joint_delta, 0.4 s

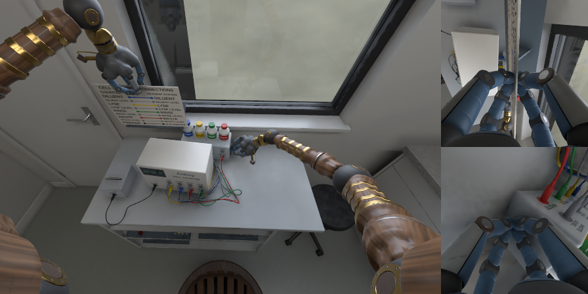R joints 38 55 -95 62 105 -41 -51, 813 -78 880, 23 68 -69, 49 54 69, 1, tips 0 -13 180, 10 -2 179, -3 7 179, -15 -3 181. L joints 57 89 -71 103 83 -96 -93, 741 341 1360, 27 -1 -96, 70 69 19, 2, tips 0 12 177, 10 0 178, 0 -10 178, -10 1 178. Torso joints 517. Base. Head 0 50. Camera 116 0 1756, 64 0 -77, 0 -100 0

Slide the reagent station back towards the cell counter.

R516494509498502481479509t500504498i499507499m514511501r505503498 L502500502504498502502498t506477483i459515461m489543459r534481472 B500500500
